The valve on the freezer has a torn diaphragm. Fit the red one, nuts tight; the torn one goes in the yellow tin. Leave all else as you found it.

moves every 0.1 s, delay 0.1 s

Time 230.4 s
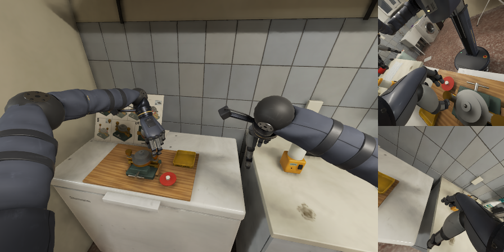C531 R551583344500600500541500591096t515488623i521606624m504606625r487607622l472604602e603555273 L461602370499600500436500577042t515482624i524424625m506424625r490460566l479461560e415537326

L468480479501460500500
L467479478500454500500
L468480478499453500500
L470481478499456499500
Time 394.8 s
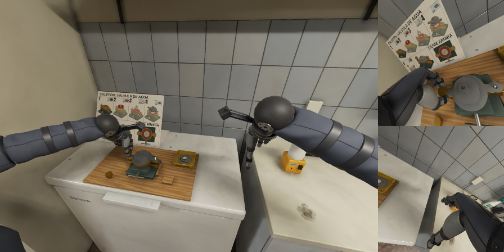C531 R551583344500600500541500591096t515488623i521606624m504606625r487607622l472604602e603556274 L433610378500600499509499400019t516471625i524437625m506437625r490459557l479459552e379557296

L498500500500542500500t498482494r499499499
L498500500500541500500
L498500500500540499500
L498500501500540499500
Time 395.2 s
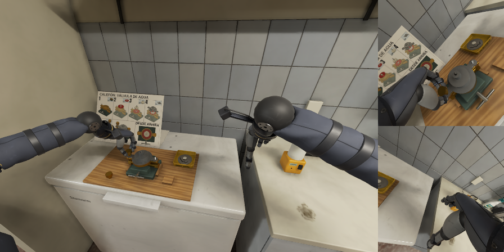C531 R551583344500600500541500591096t515488623i521606624m504606625r487607622l472604602e603556274 L433610378499600500447499415019t516470624i524437625m506436625r490458556l478458551e376560291

L498500501499542499500
L498500501499543500500
L499500501500547500500
L499500501500553500500e531486540
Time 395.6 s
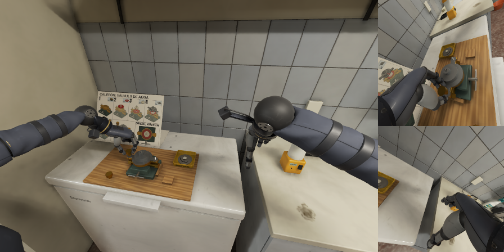C531 R551583344500600500541500591096t515488623i521606624m504606625r487607622l472604602e603556274 L432610378499600500408499461019t515470624i524436626m506436625r490458556l478458551e380557299

L499500501499556500500
L499500501499556500500
L500500501499549500500
L500500500499539500500
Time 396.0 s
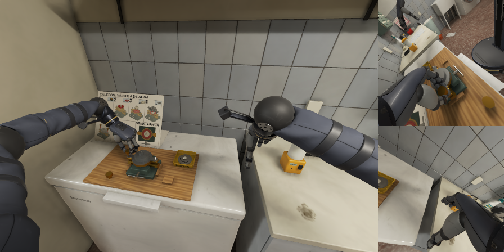C531 R551583344500600500541500591096t515488623i521606624m504606625r487607622l472604602e603556274 L432610378499600501408499539019t515470624i524436626m506435626r490458556l478458551e395552316

L500500500499524500500
L500500500499510500500
hold
hold
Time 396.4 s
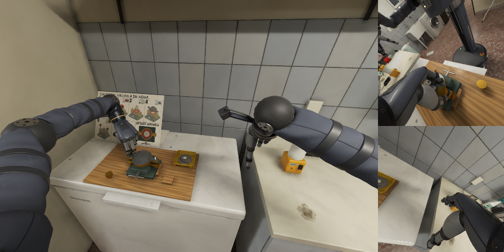C531 R551583344500600500541500591096t515488623i521606624m504606625r487607622l472604602e603556274 L432610378500600500430500571019t514470624i524437625m506436625r490458556l478458551e405553323

L500499500t500489497i499506498m500507498
L500498500500498501500t500497500i500501500m500502500e499496498
L500497500501490500500t500501500i500499500m500499500e491495494
L500496500501480500500t500502500i500497500m500498500
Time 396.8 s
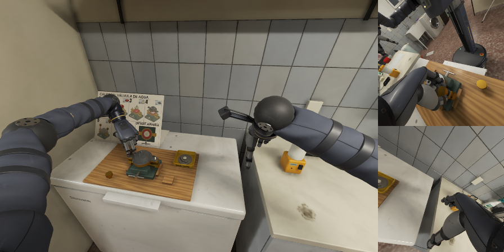C531 R551583344500600500541500591096t515488623i521606624m504606625r487607622l472604602e603556274 L432610378500600499429500570020t514471624i524437625m506435626r490458556l478458551e405552323

L500497500500467500500t500503499i500497499m500497499
L500499500500455500500t500503500i500497500m500497500
L499500499500448500500m500497500
L499499499500446500500i500498500m500499500r500500501l500500501
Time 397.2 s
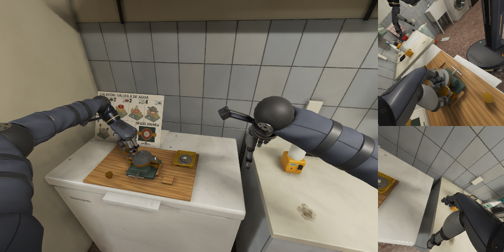C531 R551584344500600500541500591096t515488623i521606624m504606625r487607622l472604602e603556274 L432610378499600500402499522027t514474624i524432625m506431626r490458556l478458551e390554310

L500499499501448499500t501501500r500500503
L501499500501451499500t501500500r500501504l500501502
L501500500501454500500l501503503
L501500500500457500500r500503504l500501503
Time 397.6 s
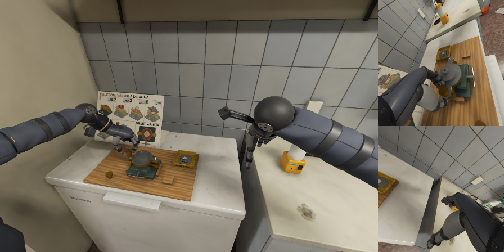C531 R551583344500600500541500591096t515488623i521606624m504606625r487607622l472604602e603556274 L432610379499600500410499456029t514475624i524431625m506431626r490458559l478459553e380557298

L501499499500459499500r500502504
L500500499500459500500l500500502
L500500500500459500500r500500502
L500500501500459500500r500500502l501500502
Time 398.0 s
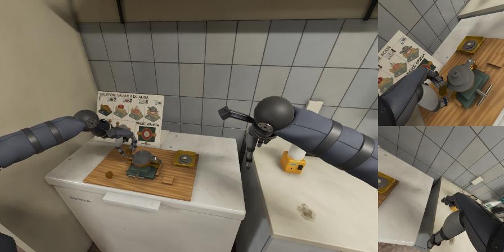C531 R551583344500600500541500591096t515488623i521606624m504606625r487607622l472604602e603556274 L432610378500600499452499412029t514475624i524431625m506431626r490461563l478460556e376559291

L500500501500457500500
L500500501500454500500r500499501l501500502
L501500501500450500500r500499501
L501500500500446501500e527481537
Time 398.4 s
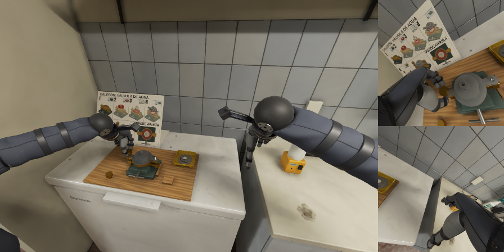C531 R551583344500600500541500591096t515488623i521606624m504606625r487607622l472604602e603556274 L432610378500600500514499401029t514475624i524431625m506431626r490461565l479460558e379558296

L500500500500444501500l500501501e533476541
L499498501500443501500
L500500500499443501500e540486538
L500500500499443501500
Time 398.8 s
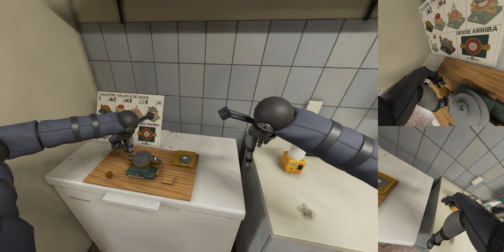C531 R551584344500600500541500591096t515488623i521606624m504606625r487607622l472604602e603556274 L432610378501600501582500442029t515475624i524431625m506431626r490460566l479461559e391551312

L500500500499443500500
L500500499499443500500e535498524
L500500499499450500500e530494518
L500500500500461500500
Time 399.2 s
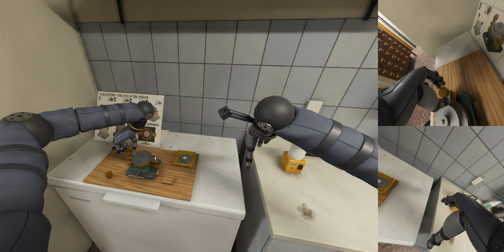C531 R551583344500600500541500591096t515488623i521606624m504606625r487607622l472604602e603556274 L432610378500600500597500523030t514476624i524431625m506431626r490460566l479461559e407548324

L500500500500475500500e514496507
L500500499500489500500
hold
hold
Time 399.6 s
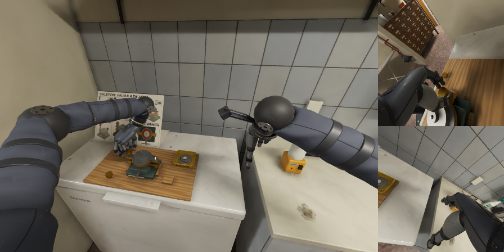C531 R551583344500600500541500591096t515488623i521606624m504606625r487607622l472604602e603556274 L433610378500600500581500559029t514475624i524431625m506431626r490460566l479461559e414547327

L500500500t501499500m501501500
L500501501t501494500i499504500m501506500
L500502501
L500502500t500499500i500504500m500506500
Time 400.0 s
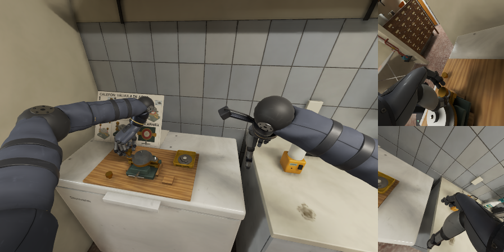C531 R551583344500600500541500591096t515488623i521606624m504606625r487607622l472604602e603556274 L433610379500600500581500559025t515474625i524433625m507434626r490460566l479461559e413547327

Li500504500m500501499
Li500504500
L500500500500502500500i500504500
L500500500500510500500t500498500i500501500
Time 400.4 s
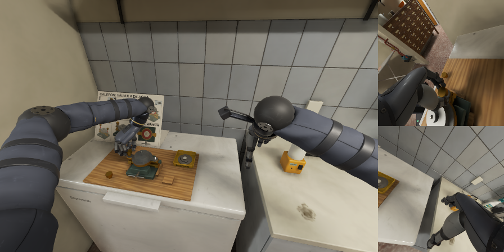C531 R551583344500600500541500591096t515488623i521606624m504606625r487607622l472604602e603556274 L432610378500600500581500559023t515474625i524437625m507436625r490460566l479461559e414547327

L500500500500520500500t501491498i500502499m499503499r500500499
L500500500500533500500t501485496i499505498m499506498r500500497l501499498
L500500499500545500500t501481494i499508497m499508497
L500499499500552500500t500483495r500500497l501499497e471495480
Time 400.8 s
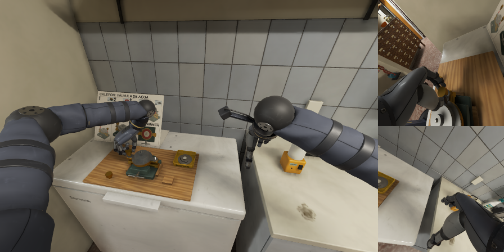C531 R551583344500600500541500591096t515488623i521606624m504606625r487607622l472604602e603556274 L432610379500600500597500525020t516472624i524438625m506437625r490460564l479461558e410546325

L499499499500555500500r500500497
L499499499500556500500l500500498
L500500499500556500500t499483495r500500497l500500498
L499500499500556499500l500500498
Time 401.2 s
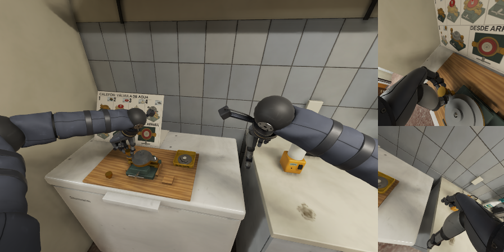C531 R551583344500600500541500591096t515488623i521606624m504606625r487607622l472604602e603556274 L433610379500600499584500446019t517471624i524438625m506437625r490460561l479460556e395547315

L499499499500556499500
L499499499500554500500t498484495i498508498r500499497l500499498
L498500499501551500500
L498500499501547499500
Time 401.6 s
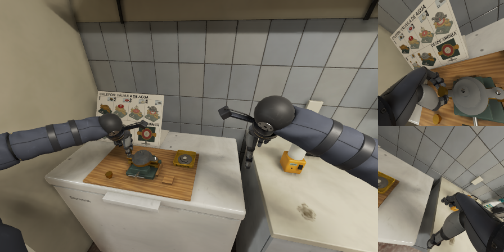C531 R551583344500600500541500591096t515488623i521606624m504606625r487607622l472604602e603556274 L433610378499600499518499402019t516471624i524438625m506437625r490459558l478460553e381555299

L498499500500544499500r500499498l500499498
L498500500500542499500
L498500500500541499500
L498499500500540499500t498485495m501508497r499498499
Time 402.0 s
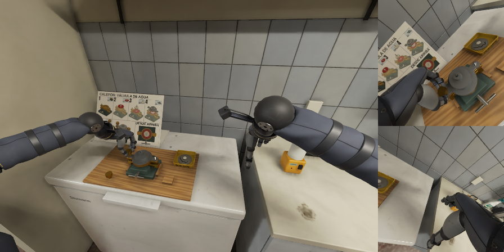C531 R551583344500600500541500591096t515488623i521606624m504606625r487607622l472604602e603556274 L433610378499600500455499411019t516471624i524438625m506436625r490458556l478458551e376560291

L498499501500541499500
L498500501500542499500
L498499501499543499500
L498499501499547500500
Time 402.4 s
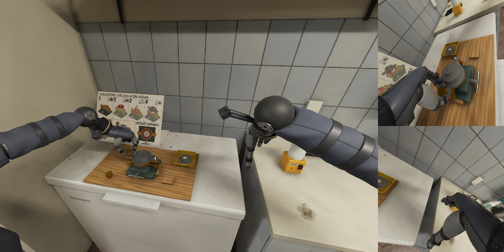C531 R551583344500600500541500591096t515488623i521606624m504606625r487607622l472604602e603556274 L433611378500600500411500454019t516471624i524438625m507436625r489457556l478458551e379558296

L498500501500552500500
L499500501500555499500e538489544
L499499501499556500500
L499499501499550500500
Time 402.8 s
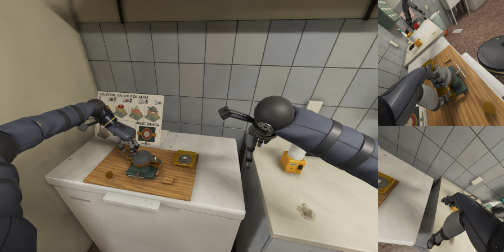C531 R551583344500600500541500591096t515488623i521606624m504606625r487607622l472604602e603556274 L433611378500600501404500529019t515471624i524438625m507436625r489457556l478458551e391554311

L500499501499540500500
L500499501499525500500
L500499501500511500500
hold
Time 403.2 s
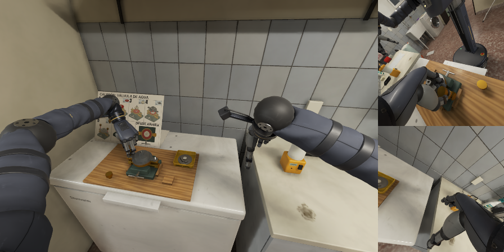C531 R551584344500600500541500591096t515488623i521606624m504606625r487607622l472604602e603556274 L432611378500600500430500572019t515471624i524438625m507436625r489457556l478458551e405553323

hold
Lt499486496
Lt499493499i499504499m500504499
L500498501499498500500t500501500i500499500m500499500
L500497501499490500500t500501500i500498500m500498500e495497496
L501496501500480500500t500503500i500497500m500497500
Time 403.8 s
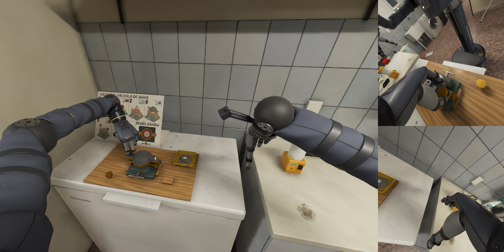C531 R551583344500600500541500591096t515488623i521606624m504606625r487607622l472604602e603556274 L432611378500600500430500572021t515472624i524437626m507435625r489457556l478458551e405553324

L500496500501466501500t500503500i500498500
L499498499500454501500e462499468
L499499499500447500500t500501500i500499500
L500500499500445499500
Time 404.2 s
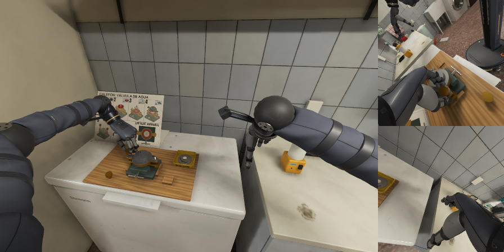C531 R551583344500600500541500591096t515488623i521606624m504606625r487607622l472604602e603556274 L432609378499600500406499533027t515475624i524433626m507432625r489457556l478458551e394552315

L501500500500447499500
L501499500501450499500
L501499500501454500500i500499500r500501501l500500501
L500499500500458500500r500501502
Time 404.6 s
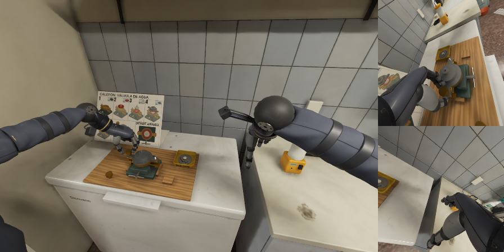C531 R551583344500600500541500591096t515488623i521606624m504606625r487607622l472604602e603556274 L433610378499600499410499457028t515475624i524433626m507432625r489457556l478458551e380557298

L500500500500459500500m500499500r500502506l501502505
L500500500500459500500i499499500r500501504l501501503
L501500500500459500500r501503504l501502505
L500500500500459500500r500501505l501501504
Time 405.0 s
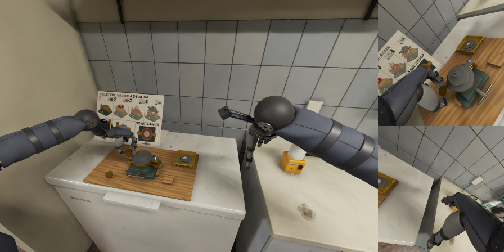C531 R551583344500600500541500591096t515488623i521606624m504606625r487607622l472604602e603556274 L433609378500600499451499413028t515475624i524432626m507431625r490459560l478460555e376559291

L500500500500457500500
L500499501500454500500r500499503l500500502
L500500501500450501500l500500501e519485529
L500500501500446501500m499500500r500500501l500500501
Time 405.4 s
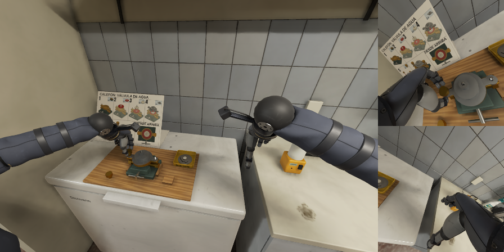C531 R551583344500600500541500591096t515488623i521606624m504606625r487607622l472604602e603556274 L433609378501600499513499401029t515475624i523431626m507431625r490460565l479461559e379558296

L500499501500444501500e533481541
L500501500499443501500
L500499500499442501500e540485538
L500500500499442501500
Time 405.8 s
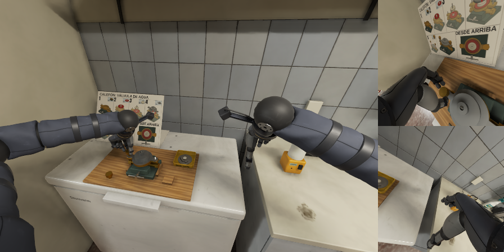C531 R551583344500600500541500591096t515488623i521606624m504606625r487607622l472604602e603556274 L432609379501600500581500441029t515475624i523431626m506431625r490460566l479461560e391551312

L500500500499443501500
L500501499499443500500e535498524
L500500499500450500500e530493518
L500499500500461501500e523493512
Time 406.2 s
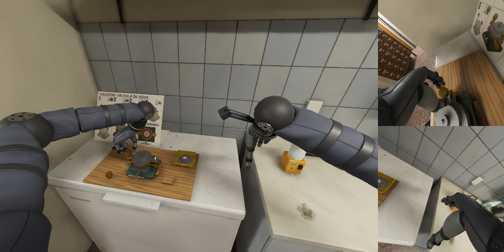C531 R551583344500600500541500591096t515488623i521606624m504606625r487607622l472604602e603556274 L432610378500600500597500522029t515475624i523431626m506431625r490460566l479461560e407549324

L500499500500475500500e515493507
hold
L500500500500498500500
hold
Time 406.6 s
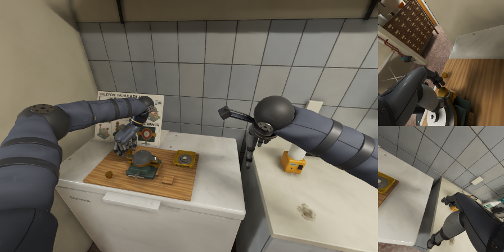C531 R551583344500600500541500591096t515488623i521606624m504606625r487607622l472604602e603556274 L432609379500600500581500559029t515475624i523431626m506431625r490460566l479461560e414546327

Li500502500m500501500
L500501499t500495500i500506500m500505500
L500502499
L500502499t500499500i500506500m500505500
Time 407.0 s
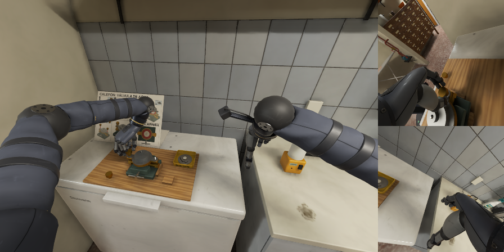C531 R551583344500600500541500591096t515488623i521606624m504606625r487607622l472604602e603556274 L433610378500600500581500559024t515474624i523435626m506434626r490460566l479461560e414546327

Lt500501500m500505500
Li500501500m500503500
L500501500t501491498i500504498m500502498r500500499l500500499
L501501500500506500500t502484496i499507497m500504497r500500497l501500497
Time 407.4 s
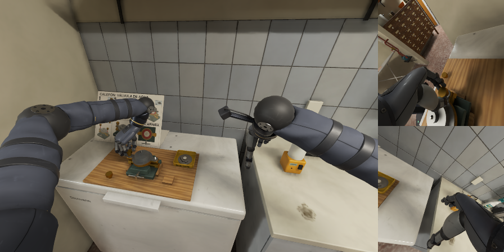C531 R551583344500600500541500591096t515488623i521606624m504606625r487607622l472604602e603556274 L433610378500600500581500559023t515475625i524437626m506437626r490460566l479461560e414546327

L501501500500515500500
L500500500500528500500t501487497r500500497
L499500500500541500500t500488497r500500497l501500497
L499500500500550500500e473494482
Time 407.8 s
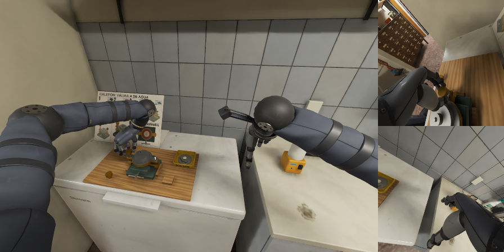C531 R551583344500600500541500591096t515488623i521606624m504606625r487607622l472604602e603556274 L433610378500600500595500531020t515472624i524437625m506437625r490460562l479461557e411545326

L499500500500554499500t500487497r500500497
L500500500500556499500t501485496i499508498m500505498r500499497l500500498
L500501499500557500500t501483495i499509497m500506498l500500498
L500500499500557500500m500507498r500499498l500499498
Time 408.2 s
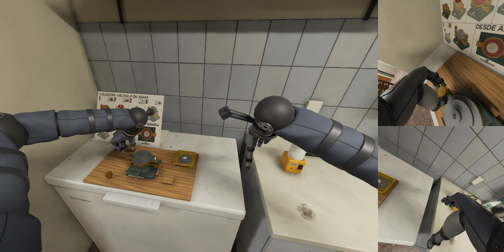C531 R551583344500600500541500591096t515488623i521606624m504606625r487607622l472604602e603556274 L433611379500600500588499452019t515472624i524437625m506437625r490460559l479461554e397545316

L500500500500556500500i498510497r500499498
L500500500500554500500l500499499
L500500499500552499500
L500500499500549499500r499499499l500499499
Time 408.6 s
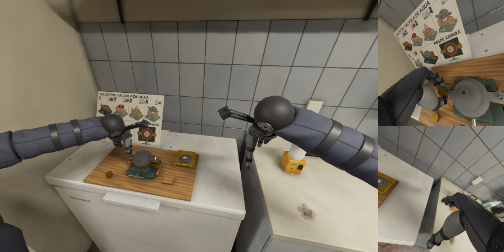C531 R551583344500600500541500591096t515488623i521606624m504606625r487607622l472604602e603556274 L433611378499600499525499403019t515471624i524437625m506437625r490459557l479460552e382554300

L499500499500545499500
L499500499500541499500
L500500499500540499500
L500500500499540499500
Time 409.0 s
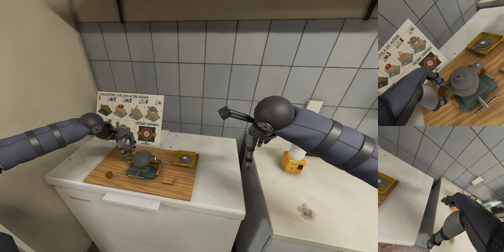C531 R551583344500600500541500591096t515488623i521606624m504606625r487607622l472604602e603556274 L433611378499600500460500408019t515471624i524437626m506437625r490458556l478459551e376560291

L500500500499540499500
L499500499499541500500
L499500499500543500500
L499500500500545500500
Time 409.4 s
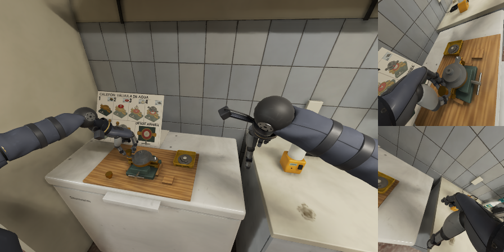C531 R551583344500600500541500591096t515488623i521606624m504606625r487607622l472604602e603556274 L433611378499600500415499447019t515471624i524437626m506437625r490458556l478459551e378558295

L499500500499550500500
L500500500499555500500
L500500500499557500500
L500500499499555500500
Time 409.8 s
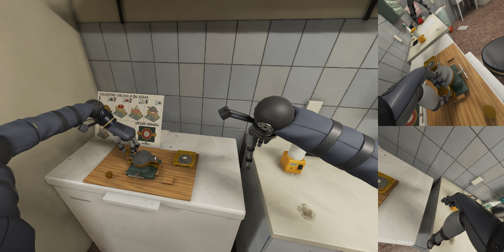C531 R551583344500600500541500591096t515488623i521606624m504606625r487607622l472604602e603556274 L433611378500600500402500520019t515471624i524437626m506437625r490458556l478459551e389554309

L500500499499545500500
L500500499500533500500t500490498i499508498m500505498r500499499l500499500e529497522
L499500499500518500500
Lt500488497
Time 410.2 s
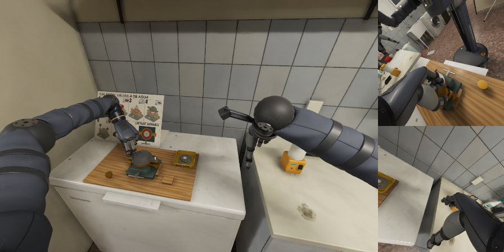C531 R551583344500600500541500591096t515488623i521606624m504606625r487607622l472604602e603556274 L433611378501600500431500572020t515472624i524437626m506437625r490458556l478458551e404553323

Lt500488497
Lt501486497i498508498m500506498
Lt501490497i499506498m500504498
L500499500t501497499i500502499m500501499
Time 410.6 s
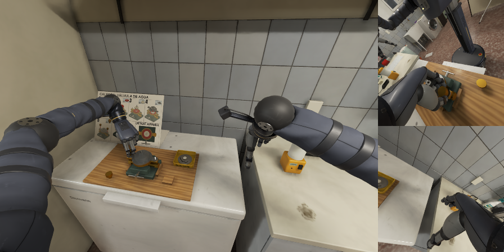C531 R551583344500600500541500591096t515488623i521606624m504606625r487607622l472604602e603556274 L433610378500600500432501573019t514472624i524437626m506437625r490457556l478458551e406553324

L500499500500498500500t500501500i500499500m500499500
L500497500500490500500t500502500i500498500m500498500
L500496499500479500500t500504500i500497500m500497500
L499497500501465500500t500504500i500497500m500497500
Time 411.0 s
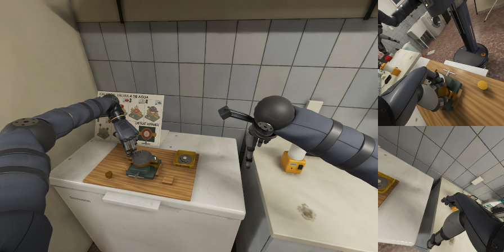C531 R551583344500600500541500591096t515488623i521606624m504606625r487607622l472604602e603556274 L433610378500600499425500566024t514474624i524435626m506435625r490457556l478458551e405553323

L499499500501454500500t500502500i500497500m500497500r500500501
L499500499500447500500t501500500i500497500r500501502l500500503
L500499499500444500500i499498500r500502506l501502505
L501499499500447500500t501499500r500501504l501503506
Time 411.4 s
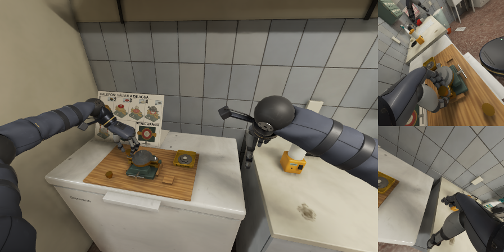C531 R551583344500600500541500591096t515488623i521606624m504606625r487607622l472604602e603556274 L432610378499600499400499502030t514476624i524432626m506431625r490458557l478458553e390554310

L502499500501451499500r500503504
L501500500501454499500r500501505l500500502
L501500500501457500500l500500502
L501499500500459500500r500499503
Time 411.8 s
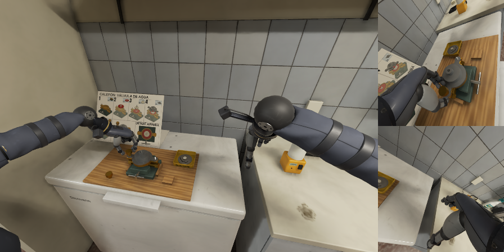C531 R551583344500600500541500591096t515488623i521606624m504606625r487607622l472604602e603556274 L432610378500600500423499436029t515475624i523431626m506431625r490461564l478460558e378558295

L500499500500460500500
L500500500500459500500l501500501
L500501500500458500500
L500500501500456500500
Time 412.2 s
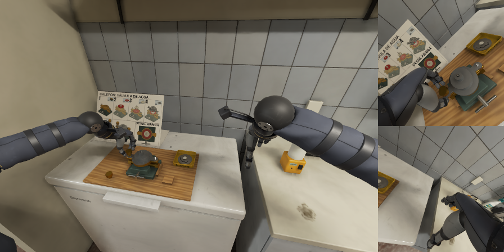C531 R551583344500600500541500591096t515488623i521606624m504606625r487607622l472604602e603556274 L433610378500600499473499404029t515475624i523431626m506431625r490460566l479461559e376559291

L500499501500454500500e512491521
L501500500500449500500
L501500500500445501500e527484537
L500501500500443501500
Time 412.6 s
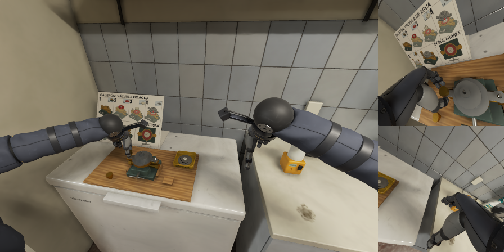C531 R551584344500600500541500591096t515488623i521606624m504606625r487607622l472604602e603557274 L433611378501600500543499410029t515475624i523431626m506431625r490460566l479460559e381557299

L499499501500443501500e537483540
L500501500499443501500
L499498500499442501500
L500500499498442500500e537495528
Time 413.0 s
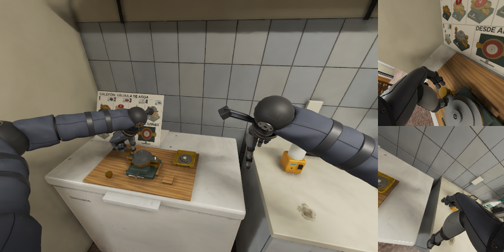C531 R551583344500600500541500591096t515488623i521606624m504606625r487607622l472604602e603556274 L433609378500600501596500472029t515475624i523431626m506431625r490460566l479460559e395550316

L501501500499443500500e537491524
L501500500499451501500e531489517
L500499500500462500500
L500499500500476500500
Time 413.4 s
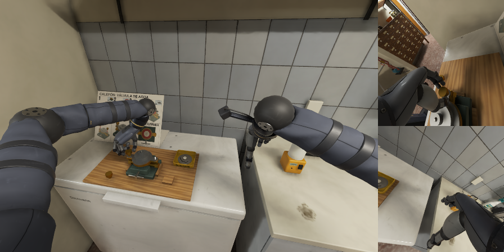C531 R551583344500600500541500591096t515488623i521606624m504606625r487607622l472604602e603556274 L433610378500600500588500547029t515475624i523431626m506431625r490460566l479460559e410547326

hold
hold
hold
L500501499t500499500i500503500m500501500
L499502499t500495500i500506500m500505500
